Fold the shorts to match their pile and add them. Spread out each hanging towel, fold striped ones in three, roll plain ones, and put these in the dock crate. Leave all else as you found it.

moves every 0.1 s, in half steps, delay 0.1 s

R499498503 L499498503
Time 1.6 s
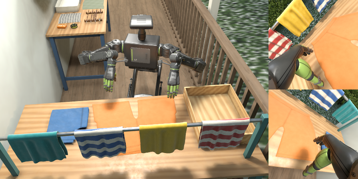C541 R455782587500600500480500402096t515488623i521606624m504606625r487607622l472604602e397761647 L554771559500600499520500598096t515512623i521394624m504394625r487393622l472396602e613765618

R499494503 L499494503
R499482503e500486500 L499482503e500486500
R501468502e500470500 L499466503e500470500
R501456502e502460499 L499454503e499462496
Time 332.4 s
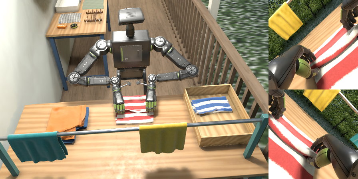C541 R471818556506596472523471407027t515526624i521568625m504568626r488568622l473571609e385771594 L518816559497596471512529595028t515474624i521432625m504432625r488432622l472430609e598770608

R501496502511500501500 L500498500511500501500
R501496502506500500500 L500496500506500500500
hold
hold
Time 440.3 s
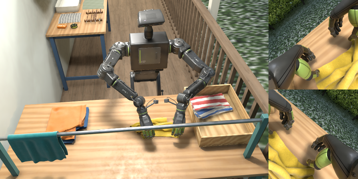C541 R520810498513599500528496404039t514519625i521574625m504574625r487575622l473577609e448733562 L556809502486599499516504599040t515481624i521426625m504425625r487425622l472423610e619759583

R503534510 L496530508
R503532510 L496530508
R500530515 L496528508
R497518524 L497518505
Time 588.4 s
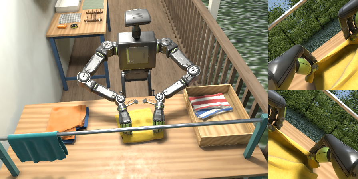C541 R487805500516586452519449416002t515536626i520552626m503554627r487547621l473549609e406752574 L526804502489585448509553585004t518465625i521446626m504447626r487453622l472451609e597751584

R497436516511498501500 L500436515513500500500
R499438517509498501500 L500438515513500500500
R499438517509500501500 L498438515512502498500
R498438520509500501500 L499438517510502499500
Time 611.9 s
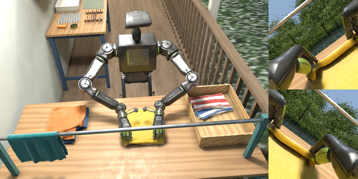C541 R486814491517573433516431429003t514536625i522553627m504555628r487547622l473549609e408766569 L526813493491573432508568573001t518463625i524446627m504447627r487453622l472451610e594764577

R498502501499502503500 L503504503497500499500
R498506501 L503508503
R499510503496500501500 L503512503496498499500e493506498
R497512503494500502500 L502512506495498497500
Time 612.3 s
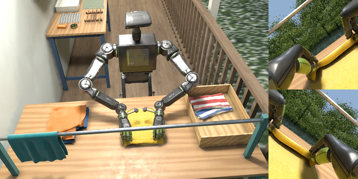C541 R487815492516571432517430430003t514536625i522553627m504555628r487547622l473549609e409767569 L527814494491571431508570571001t518463625i524446627m504447627r487453622l472451610e594765578

R496512508 L501512510
R497510511 L504510513497500499500
R496508514 L504508513
R496508514 L504508511502500499500
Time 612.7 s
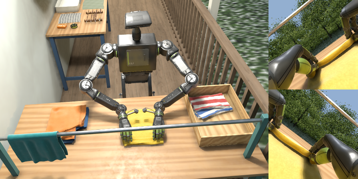C541 R486817493516570431517429432003t514536625i522553627m504555628r487547622l473549609e409769570 L526817496492570429509572569001t518462625i524446627m504447627r487453622l472451610e594767578

R496510508506500500500 L502508508506500500500
R497510499511500501500 L503510501510500499500
R497504490509500501500 L503506491510500499500
R498502486507500502500 L504504486508500500500
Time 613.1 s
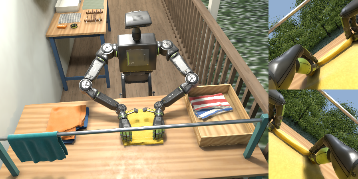C541 R486819494516573434517432429003t514536625i522553627m504555628r487547622l473549609e409769570 L526818496491573432509568573001t518462625i524446627m504447627r487453622l472451610e594766578

R498502486 L505504488
R498502492504500501500 L504502492
R499500496e505490494
hold
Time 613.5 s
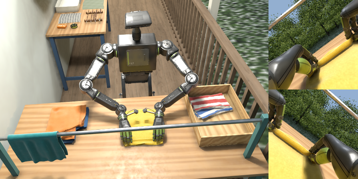C541 R486819492516575436517434427003t514536625i522553627m504555628r487547622l473549609e410767569 L526818494491574434509567574001t518462625i524446627m504447627r487453622l472451610e593766578

hold
hold
R498500501509500501500t503524490i498485494m501489494r500501500l500501500 L504500501510500499500t499477491i496515494m501509495r500499500
R498498501517500501500t502512495i499495498m500498497r500508501l498507501 L504498501521500500500t498489495i497504498m500500497r499492501l498492501
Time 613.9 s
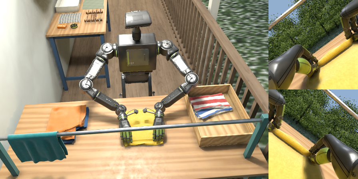C541 R486819492516578439518437424003t514536625i522554627m504555628r487547622l473549609e410766569 L526818494491577437509563577001t518462625i523446627m504447627r487453622l472451610e594765578

R498496501520500502500t501493499i499512500m500513498r499519502l498518501 L504498499523500499500t497508499i499489500m500490498r499482501l498480501
R498496501520498502500t501482500i499519499m501518498r500528501l500525500 L503498501521500500500t497519500i499481499m500480499r500474500l500472500
R499494503521498502500t501480500i498519499r501519499l501518500 L503494503521502500500t497522500i498480498m501481499r500480499l502480499e500462487
R500492506521498502500i499515498m501511499 L499492504521502500500i498485498m501486499r501489499
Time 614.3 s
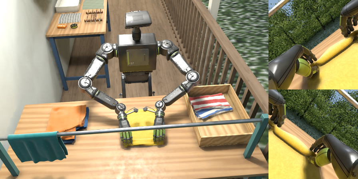C541 R486819492516585450519447417032t515524624i521571626m504571626r487572623l472572610e409761567 L527818495490585448509552585031t515476625i522429626m504429626r487429622l472425610e594759576

R500492506521498502500i500505499r500504498l501506499 L499492504523502501500i499495499m500495499r501495499l501497499
R499494504521498502500t500496500m500502500l501504499 L500494506521502502500t500505500m500499500
R499494504520498502500 L502494506521502500500
R500494508520498502500t499500500e508460487 L500494508521502500500t500499500
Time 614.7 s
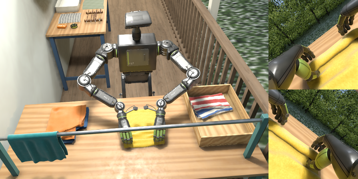C541 R486819493515592464521461410044t515516624i521576625m504576625r487576621l473578609e409755566 L527818496490592463510538592045t515484624i521424625m504424625r488424621l473422609e594752574

R500494513521498502500t500502500e505460490 L500494513520502502500
R498494520521498502500e504464492 L500496519520502502500t500497500
R496496526520498502500e501470496 L502496527521502500500t500495500i500502500m500501500r500505500l500505500
R496496528520498502500 L499496530519502500500t501489499i500505500m500503500
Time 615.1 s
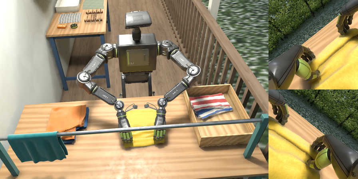C541 R485818498514597479523476406042t515518624i521576625m504575626r487576621l473578609e409747564 L527818500488597478512523597042t515481624i521425625m504425625r488425621l472423609e594745573

R498496520 L500496521513500500500t501486498i500507499m500504499r500505500l500505500
R499498509 L500496508504500501500t501491498m500504499r500504500l500504500
Lt500497500i500503500m500504500r500504500l500504500
L501500502t499512502i500494501m500497501r500494500l500494500
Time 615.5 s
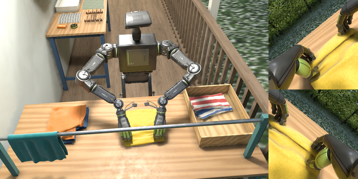C541 R485818500514598484523481405042t515518624i521576625m504575626r487576621l473578609e409745564 L527817503488598483512518598024t516469622i521431624m504429624r488431621l472429609e595743573

hold
hold
Lm500498500
hold
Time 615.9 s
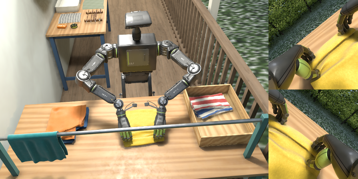C541 R485818500514598484523481405042t515518624i521576625m504575626r487576621l473578609e409745564 L527818503488598483512518598042t515481625i521425625m504425625r488424621l472422609e595743573

hold
R500496500
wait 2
R501498502
hold
R501496502502500499500t500504500i500496500m500495500r500495500l500495500 L501494502502500499500t500494500i500504500m500505500r500504500l500504500
R500492500506500500500 L500490500504500501500
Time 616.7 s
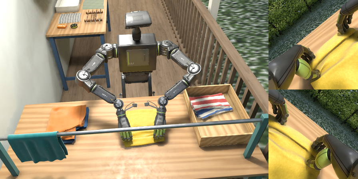C541 R485818500514598484523481405042t515518624i521575625m504575626r487576621l473578609e409745564 L527818503488598484512518598042t515481625i521425625m504425625r488424621l472422609e595743573

R499486498510498499500t500504500i500496500m500495500l500495500 L499486498509502501500t500494500i500505500m500505500r500504500l500504500
R501482496516498499500t500504500i500496500m500495500r500496500l500495500 L500482494515502502500t500495500i500504500m500505500r500504500l500505500
R501486489517498501500i500496500r500496500 L501484489515502502500i500504500m500504500r500504500l500505500
R505492482513498500500t500504500i500496500r500496500 L498490486511502501500t500496499i500502500m500501500r500507500l500506500
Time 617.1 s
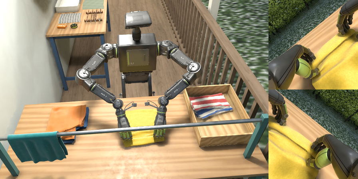C541 R485816499514599494524490403031t515523624i521570625m504568626r487570621l473571609e411739563 L527815502487599492513510599028t515474625i521431625m504431625r488430621l472428609e593738572

R504496478508500500500t499500500i500501500r500494500l500495500 L497496484506500500500t501488497i500506499m500503499r500507500l500506500e475486487
R504498478504500501500t500508498i500497499m500497499r500494500l500495500 L497496484504500501500t500501500i500502500m500501500r500501500l501500500
R504496478503500501500t500502500i500499500m500499500r501500500l500501500 L497496484504500501500t500503501l500498500
R506496477503500501500t501506499i500496500m500498499r500503500l500503500 L499496484
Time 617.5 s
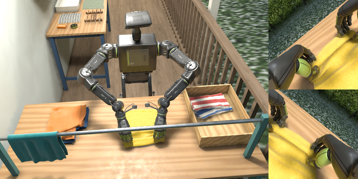C541 R486816494514599500525496403023t515528623i521567625m504566625r487563621l472566609e416738561 L527815498486599498513504599019t515468623i521435625m504434625r488435621l473433609e588736570

R506496477504500499500t501512497i500493499m500497499e526498490 L499498484502500499500l500499500e489502497
R506498479504500499500t500501500i499500500m499500500e527498492 L497498484504500501500e481500491
R504498478503500501500t499495502i500502501m499502501 L497498484504500501500
R504498478504500501500i500504501m500503501 L497498484504500501500
